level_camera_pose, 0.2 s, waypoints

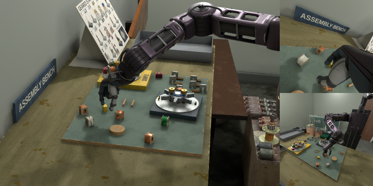R -85 665 1310, -11 99 -9, -63 1 78, 20, tips 13 16 104, 13 62 105, 6 36 62, -9 34 55, -18 33 50. Base. Camera 734, 1 43 90, 100 -3 0
R479666578489599491437501578020t500500500i500500500m500500500r500500500l500500500 B500500500

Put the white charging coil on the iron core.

R470668572486599491445500584020
